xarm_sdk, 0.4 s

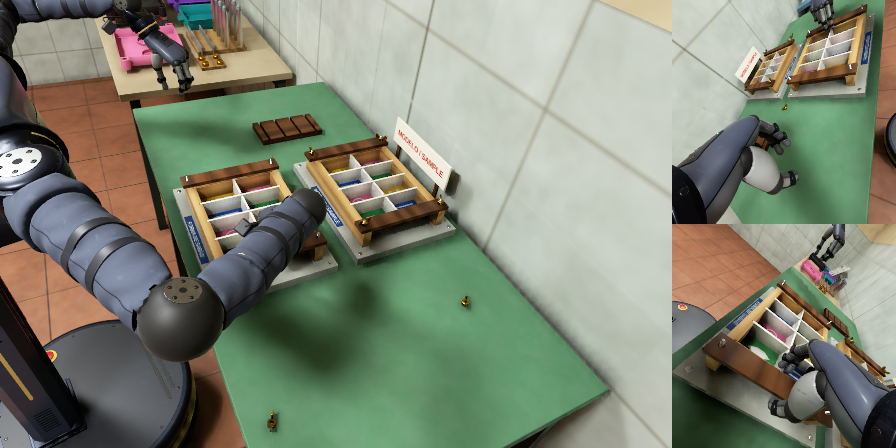R 420 -295 80, -1 2 -100, 18 98 2, 47, tips 15 16 124, 24 78 125, 6 78 126, -10 40 66, -21 39 59. L 460 270 172, 0 0 -100, -57 82 0, 33, tips 15 -22 125, 24 -73 127, 6 -66 124, -10 -40 66, -22 -39 60. Base. Camera 68 -884 801, 48 55 -68, 80 -60 9
right.set_servo_cartesian([419.7, -295.2, 80.1, 179.1, -0.8, 169.9])
right.set_gripper_position(415)
right.move_thumb(14.9, 15.8, 124.2)
right.move_index(23.8, 77.6, 125.1)
right.move_middle(6.4, 77.9, 125.6)
right.move_ring(-10.1, 40.4, 65.8)
right.move_little(-21.1, 39.0, 59.0)
left.set_servo_cartesian([459.7, 270.3, 172.4, 180.0, 0.3, -145.0])
left.set_gripper_position(293)
left.move_thumb(14.9, -21.7, 125.1)
left.move_index(23.6, -73.3, 126.8)
left.move_middle(5.9, -66.3, 123.6)
left.move_ring(-9.6, -40.4, 65.6)
left.move_little(-21.5, -39.4, 59.5)
base.move(0.0, 0.0, 0.0)

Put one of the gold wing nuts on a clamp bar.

right.set_gripper_position(416)
right.move_thumb(15.0, 15.1, 124.2)
right.move_index(23.8, 77.7, 125.2)
right.move_middle(6.4, 78.1, 125.8)
right.move_ring(-10.1, 39.9, 65.8)
right.move_little(-20.7, 39.1, 59.1)
left.set_servo_cartesian([459.8, 270.2, 172.4, 180.0, 0.3, -145.0])
left.set_gripper_position(621)
left.move_thumb(14.9, 11.9, 123.5)
left.move_index(16.3, -105.1, 124.0)
left.move_middle(6.2, -42.9, 77.0)
left.move_little(-21.3, -39.4, 59.6)
base.move(-0.1, 0.0, 0.0)
